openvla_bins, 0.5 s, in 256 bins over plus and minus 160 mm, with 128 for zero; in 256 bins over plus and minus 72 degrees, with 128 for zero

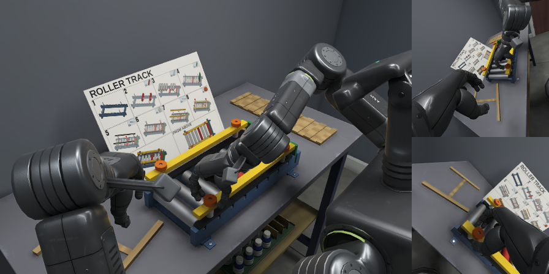R 10 141 802, -2 83 56, -86 -30 42, 39, tips 15 20 124, 24 74 125, 6 74 125, -10 40 66, -22 39 60. L -123 110 564, -1 72 70, -9 69 -71, 38, tips 15 -20 124, 24 -73 125, 6 -73 125, -10 -40 66, -22 -39 60. Base. Camera 693, 2 -83 -56

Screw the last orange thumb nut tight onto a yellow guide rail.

128 128 128 130 51 76 79 128 128 128 128 128 128 128 129 128 128 128 128 128 128 128 128 127 128 128 128 128 102 128 128 128 128 128 128 128 128 128 128 128 128 128 128 128 128 128 128
